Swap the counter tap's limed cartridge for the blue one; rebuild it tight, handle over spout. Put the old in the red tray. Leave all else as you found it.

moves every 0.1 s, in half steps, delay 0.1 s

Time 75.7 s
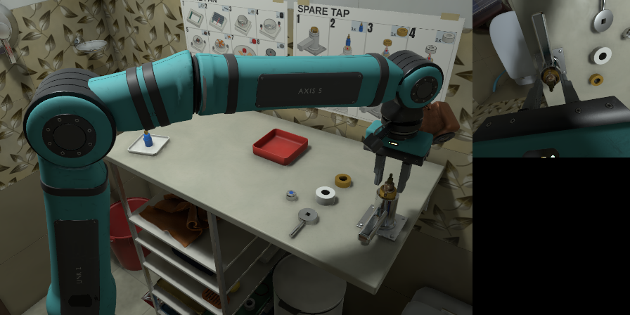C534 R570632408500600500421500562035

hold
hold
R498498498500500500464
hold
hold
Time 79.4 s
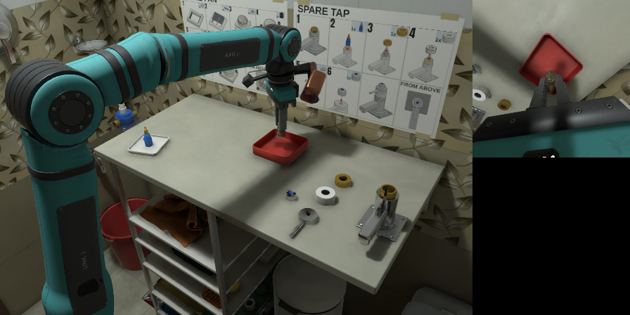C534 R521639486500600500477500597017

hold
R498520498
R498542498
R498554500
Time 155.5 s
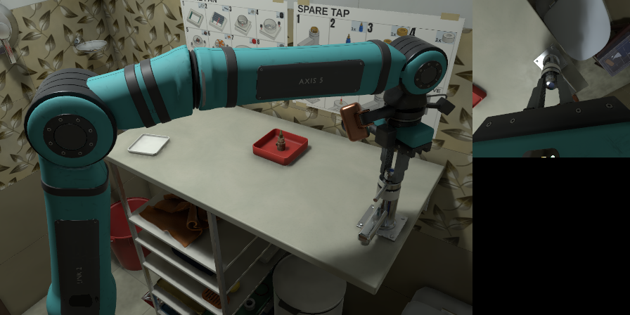C534 R570626408500600500543500410023

R496498497500380500500
R498496500500372500500
R498496500500370500500
R498496500500368500500
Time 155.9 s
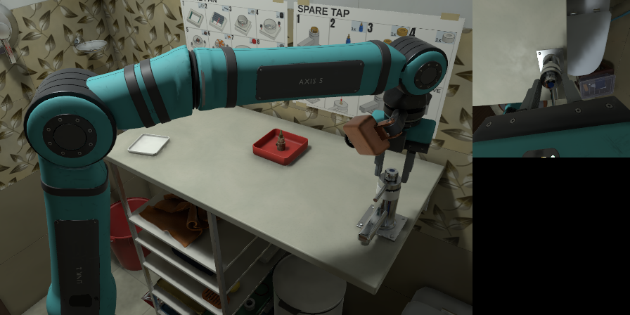C534 R570626408500600500590500457040

R496496497500368500500
R496496497500370498500
R496496499500370498500
R498498500500370498500
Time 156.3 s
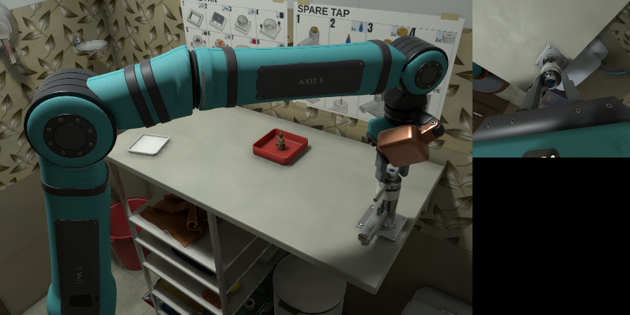C534 R570626408500600500594500534040

R498498500500370500500
R498498498500370500500
R496496497500370500500
R496496499500370498500
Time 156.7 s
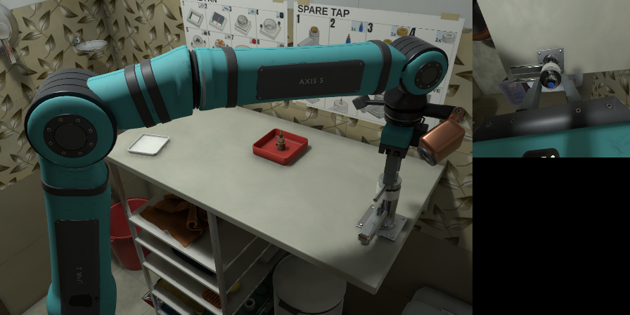C534 R570626408500600500542500591040

R498496500500370498500
R498498500500370498500
R498498498500370500500
R496498497500370500500
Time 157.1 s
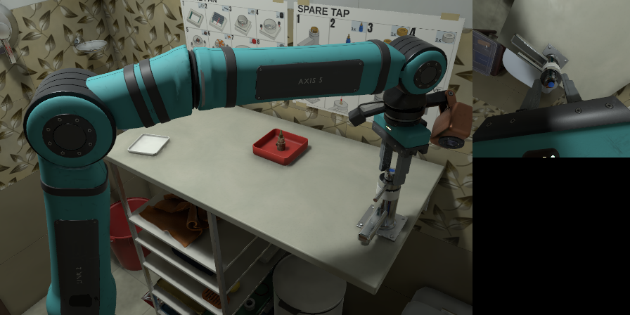C534 R570626408500600500466500594040

R496496499500370500500
R498496500500370500500
R498496500500370500500
R498498498500370500500
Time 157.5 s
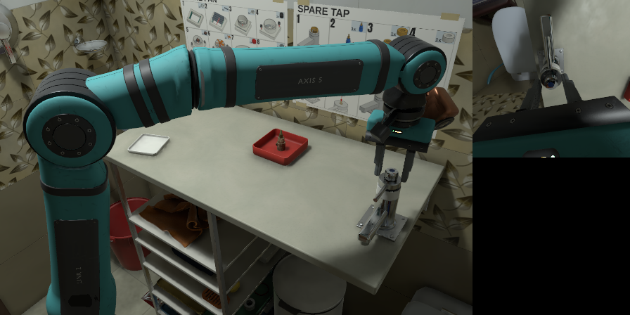C534 R570626408500600500409500542040

R498498498502370500500
R496496497502370500500
R498496500500370500500
R496496499500370500500
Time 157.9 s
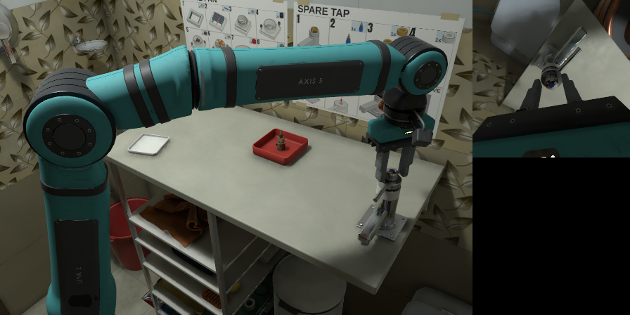C534 R570626408500600500406500466040

R498498500500370500500
R498498498500378500500
R498498498500414500500
R496496499500456500500
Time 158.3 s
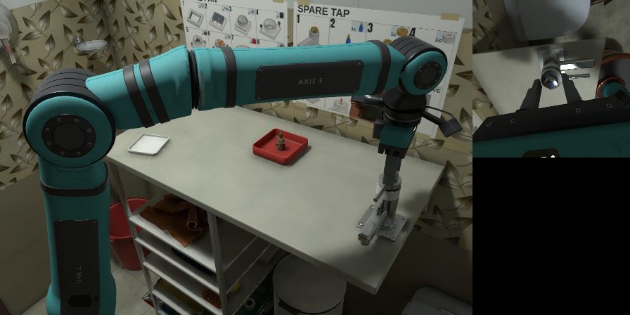C534 R570626408500600500455500411040

R496496499
R498496500500498500500
hold
R498498500500500500460
hold
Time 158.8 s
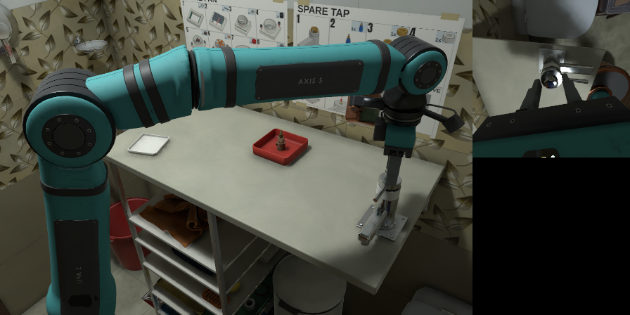C534 R570626408500600500466500406040

hold
hold
R496498499500524500500
R496498499500566500500
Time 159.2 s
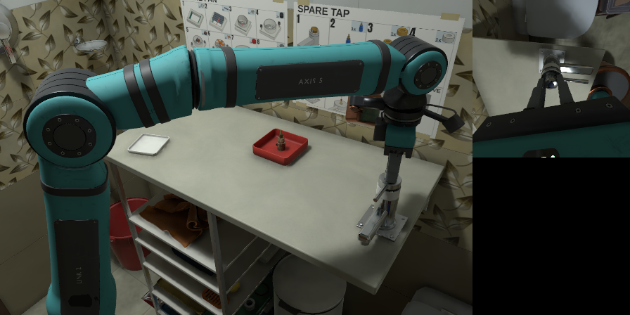C534 R570626408500600500466500406023

R496498499500604500500
R496498499500624500500
R496498499500630500500
R498498500500632500500
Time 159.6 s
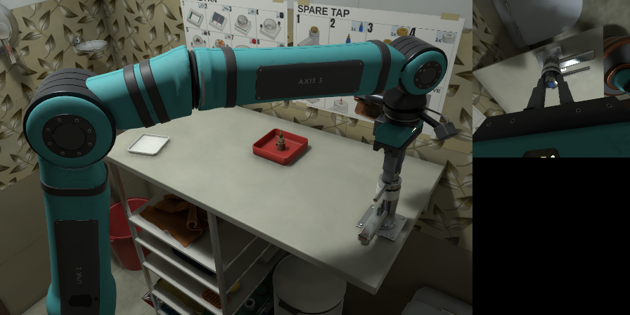C534 R570626408500600500425500433023

R498498500500632500500
R498498500500632500500
R498498500500630500500
R498498500500630500500
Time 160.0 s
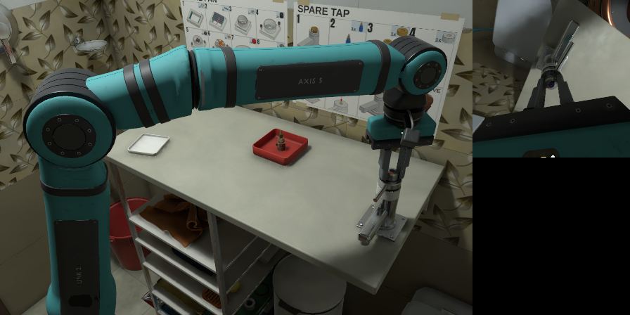C534 R570626408500600500400500506023

R498498500500630500500
R498498500500632500500
R498498500502632500500
R498498500502632500500
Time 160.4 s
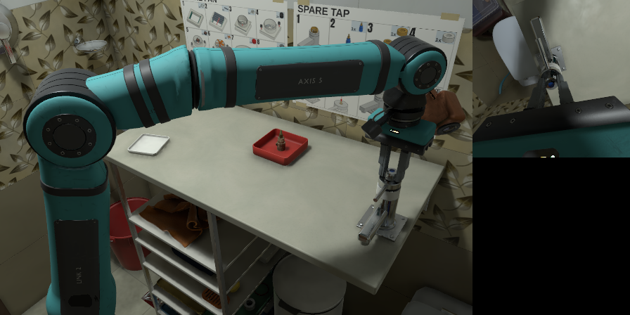C534 R570626408500600500433500575023

R498498500502630500500
R498498500500630500500
R498498500500630500500
R498498500500630500500
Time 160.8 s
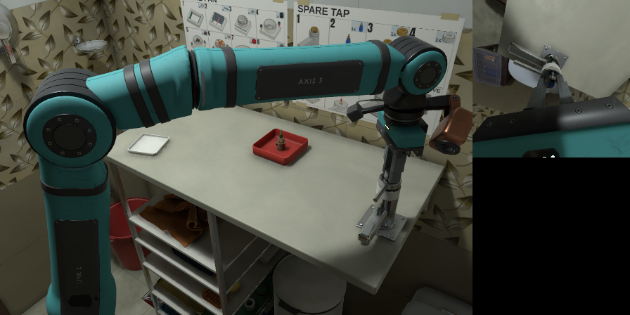C534 R570626408500600500506500600023

R498498498500630500500
R498498498500630500500
R498498498500630500500
R498498498500630500500
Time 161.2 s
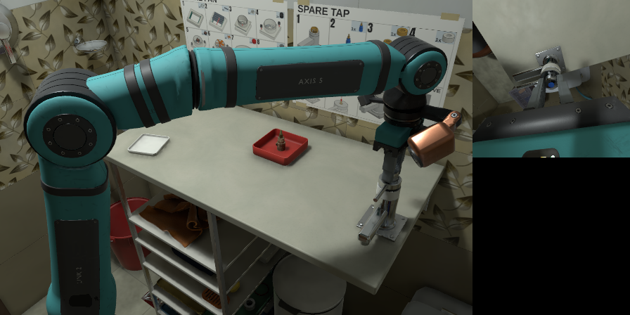C534 R570626408500600500575500566023

R498498498500630500500
R498498498500630500500
R498498498500630500500
R498498498500632500500
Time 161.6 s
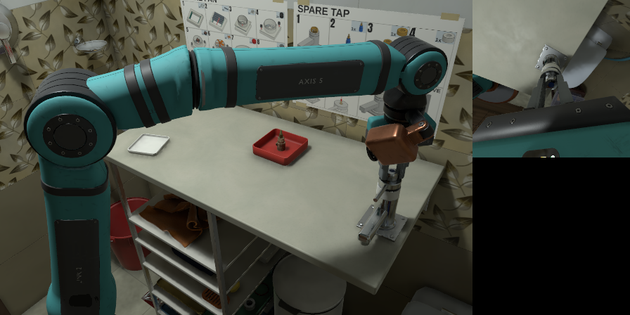C534 R570626408500600500600500494023

R498498498500632500500
R496498497500630500500
R496498497500606500500
R496498497500564500500
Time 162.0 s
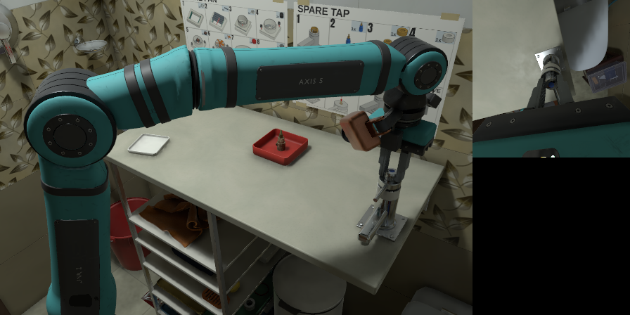C534 R570626408500600500566500425023

R496498497500526500500
hold
hold
hold
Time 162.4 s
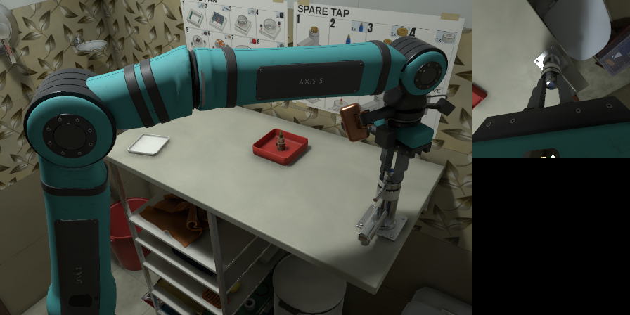C534 R570626408500600500542500409023

R498496500500500500500
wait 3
R496498497500456500517
R496498497500412500500
R496498497500378500500
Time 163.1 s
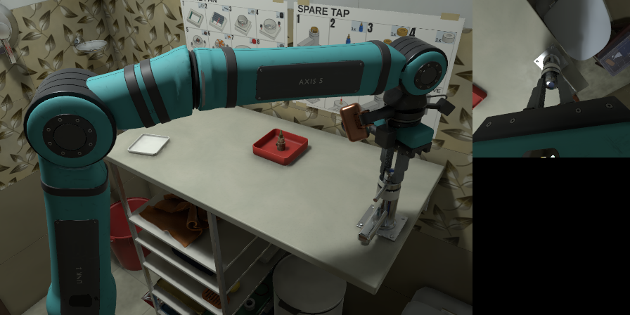C534 R570626408500600500546500411033

R498496500500370500500
R498496500500370498500
R498496500500370498500
R496496497500370498500
